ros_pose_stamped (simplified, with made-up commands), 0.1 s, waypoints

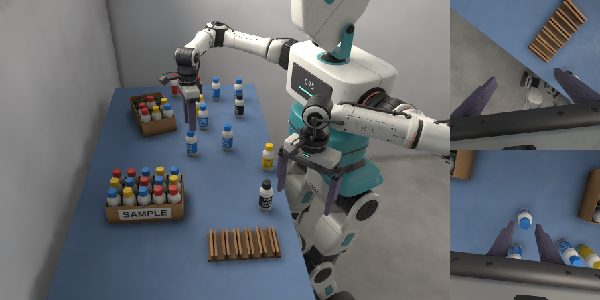R 456 -261 144, 0 0 -100, -12 -99 0, 46. L 361 300 214, 0 0 -100, 42 -91 0, 128. Base. Camera 872 880 919, -35 -72 -60, -90 44 0
right_pose: {position: {x: 0.4559, y: -0.2606, z: 0.1437}, orientation: {x: 0.998, y: -0.059, z: 0.000, w: 0.001}}
right_gripper: {position: 0.0458}
left_pose: {position: {x: 0.3606, y: 0.2998, z: 0.2136}, orientation: {x: 0.976, y: 0.217, z: 0.000, w: 0.001}}
left_gripper: {position: 0.1280}
base: {forward: 0.0000, left: 0.0000, turn_left: 0.000}

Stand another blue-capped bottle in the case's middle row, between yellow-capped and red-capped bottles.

right_pose: {position: {x: 0.4559, y: -0.2606, z: 0.1170}, orientation: {x: 0.998, y: -0.062, z: 0.007, w: -0.001}}
left_pose: {position: {x: 0.3613, y: 0.2988, z: 0.2134}, orientation: {x: 0.978, y: 0.209, z: 0.000, w: 0.001}}
